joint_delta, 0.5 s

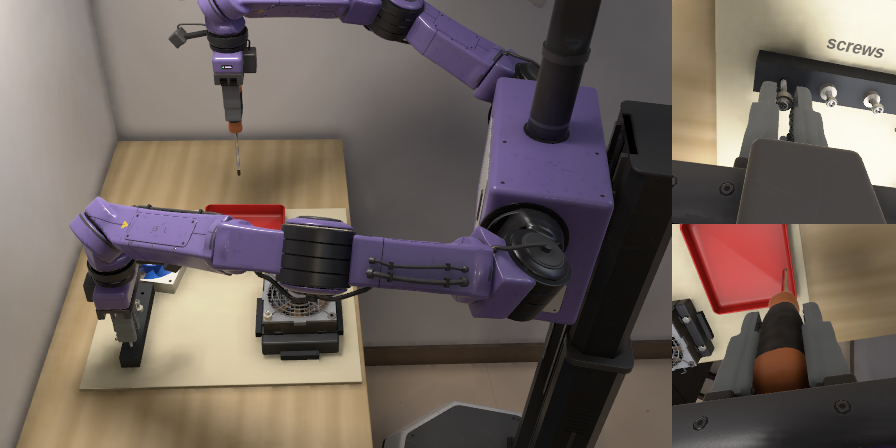R joints 115 16 82 59 -23 -127 -105, 586 -96 265, -1 1 -100, 24 -97 -1, 30. L joints 110 25 44 53 -26 -89 56, 653 287 71, 0 0 -100, 25 -97 0, 13. Torso joints 712. Camera 187 992 948, 14 -76 -64, -98 -20 2

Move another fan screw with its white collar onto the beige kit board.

R500500500501500500500490 L477496492496490530486513
